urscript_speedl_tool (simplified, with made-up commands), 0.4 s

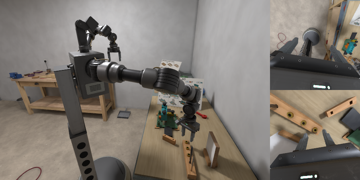R 296 598 660, -1 100 0, -55 0 84, 50. L -211 202 1327, 1 100 0, 90 0 -44, 110. Base. Camera 691, -2 37 93, 100 5 0

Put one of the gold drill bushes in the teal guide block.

right: speedl(in_tool([0.002, 0.003, 0.008, 0.02, 0.00, 0.02]), a=5)
right: rq_move(139)
left: speedl(in_tool([0.000, 0.000, 0.000, 0.00, 0.00, 0.00]), a=5)
left: rq_move(0)
set_base([0.000, 0.000, 0.000])
